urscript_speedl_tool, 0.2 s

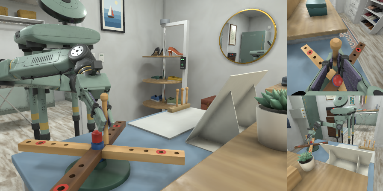R -95 150 460, 40 62 -67, -86 -1 -52, 10. Base. Camera 315, 0 19 98, 100 0 0

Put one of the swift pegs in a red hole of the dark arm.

speedl(in_tool([0.082, 0.197, 0.110, -0.32, -0.01, 0.25]), a=5)
rq_move(255)
set_base([0.000, 0.000, 0.00])
